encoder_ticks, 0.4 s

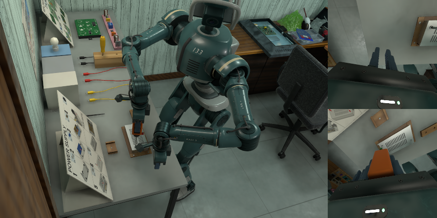R joints 90 -15 -85 59 87 -94 -77, 447 151 190, 0 0 -100, -49 -87 0, 42. L joints 88 63 -101 107 85 -78 16, 433 309 99, 1 0 -100, -46 -89 -1, 18. Torso joints 405. Base. Camera 878 861 1129, -44 -56 -70, -85 51 12
3067,1881,1075,2720,3043,983,1170,42,3049,2769,897,3261,3015,1165,2233,18,405,0,0,2048

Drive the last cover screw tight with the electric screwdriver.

3059,1882,1071,2719,3041,990,1177,28,3049,2768,898,3259,3016,1164,2231,18,405,0,0,2048
